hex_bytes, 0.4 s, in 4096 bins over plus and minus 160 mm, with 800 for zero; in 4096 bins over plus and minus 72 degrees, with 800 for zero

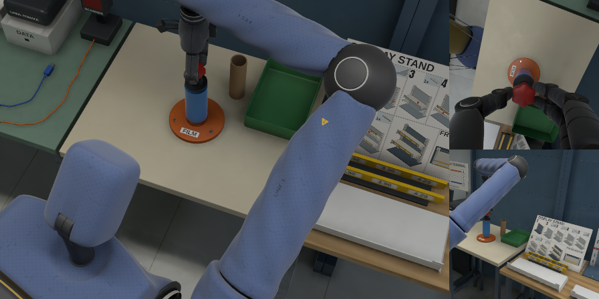R -41 1226 1015, 0 100 0, 10 0 100, 34, tips 0 -30 176, 15 25 177, -15 28 178. Camera 1445, 2 84 54, 100 -2 0

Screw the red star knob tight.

7F180380180780297DB2180077880F80087E80F80087280E
